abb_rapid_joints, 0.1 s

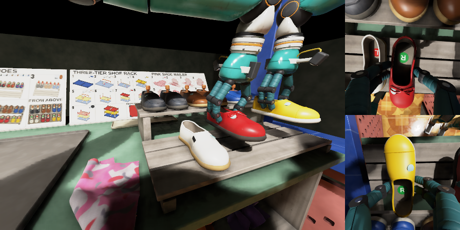R joints 134 74 -117 88 -66 72 99, 566 -315 139, 0 0 -100, -38 93 0, 45, tips 0 -32 145, 12 31 146, -12 30 147. L joints 123 12 -78 67 -96 90 12, 513 -146 119, 20 7 -98, 36 -93 1, 45, tips 0 31 145, 12 -30 146, -12 -32 146. Torso joints 389. Base. Head 0 15. Camera 190 0 203, 97 0 -26, 0 -100 0
T_ROB_R: MoveAbsJ [134.3,74.5,-116.6,87.6,-65.8,72.1,99.1], vmax, fine, tool0;
T_ROB_R: g_MoveTo 45.0;
T_ROB_R: Set_thumb [0.0,-31.5,145.1];
T_ROB_R: Set_index [11.5,31.3,146.4];
T_ROB_R: Set_middle [-11.5,29.9,146.6];
T_ROB_L: MoveAbsJ [122.7,12.3,-78.4,67.2,-96.3,89.7,12.2], vmax, fine, tool0;
T_ROB_L: g_MoveTo 45.2;
T_ROB_L: Set_thumb [0.0,31.3,145.2];
T_ROB_L: Set_index [11.5,-30.0,146.3];
T_ROB_L: Set_middle [-11.5,-32.0,146.3];
Set_torso [389.2];
Set_base [0.0,0.0,0.0];
Set_head [0.0,15.0];

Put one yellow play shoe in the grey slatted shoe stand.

T_ROB_R: MoveAbsJ [131.8,70.9,-118.5,84.4,-64.9,67.9,97.9], vmax, fine, tool0;
T_ROB_R: g_MoveTo 30.5;
T_ROB_R: Set_thumb [0.0,-6.6,137.2];
T_ROB_R: Set_index [11.5,11.6,141.4];
T_ROB_R: Set_middle [-11.5,10.8,141.6];
T_ROB_L: MoveAbsJ [120.8,11.8,-79.7,66.3,-97.7,87.9,11.4], vmax, fine, tool0;
T_ROB_L: g_MoveTo 30.3;
T_ROB_L: Set_thumb [0.0,6.1,137.2];
T_ROB_L: Set_index [11.5,-10.4,140.6];
T_ROB_L: Set_middle [-11.5,-11.2,140.4];
